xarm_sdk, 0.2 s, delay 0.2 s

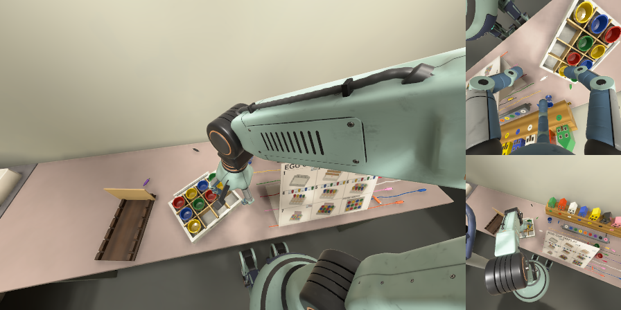R 242 155 241, 1 -1 -100, 89 45 1, 76, tips 0 -46 147, 40 23 146, -40 23 147. Base. Camera 47 196 685, 59 -11 -80, -18 -98 0
arm.set_servo_cartesian([241.6, 154.7, 240.7, 179.6, 0.9, 117.0])
arm.set_gripper_position(455)
arm.move_thumb(0.0, -45.9, 146.6)
arm.move_index(39.9, 22.8, 146.4)
arm.move_middle(-40.3, 22.9, 146.9)
base.move(0.0, 0.0, 0.0)

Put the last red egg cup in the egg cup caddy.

arm.set_servo_cartesian([261.4, 60.7, 281.5, 180.2, 1.4, 120.8])
arm.set_gripper_position(454)
arm.move_index(40.2, 22.7, 146.1)
arm.move_middle(-40.3, 22.8, 147.0)
base.move(0.0, 0.2, 0.0)
